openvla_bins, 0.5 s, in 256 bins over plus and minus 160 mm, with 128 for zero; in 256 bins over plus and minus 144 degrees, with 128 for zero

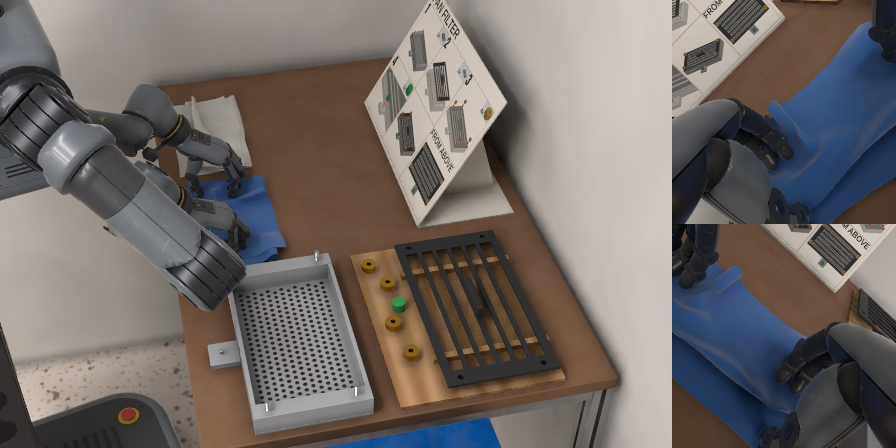R -217 43 1908, 4 74 68, 95 -24 20, 43, tips 16 17 124, 26 77 124, 6 77 125, -13 40 66. L -236 -67 2034, 3 74 67, -100 8 -4, 44, tips 17 -16 124, 26 -77 125, 6 -77 125, -15 -77 121. Base. Camera 1307, -1 -75 -66

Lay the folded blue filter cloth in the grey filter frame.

130 128 128 128 128 127 86 128 133 128 128 123 129 128 121 128 128 128 128 130 128 128 128 128 128 80 128 124 128 127 136 128 128 134 128 129 135 128 128 128 128
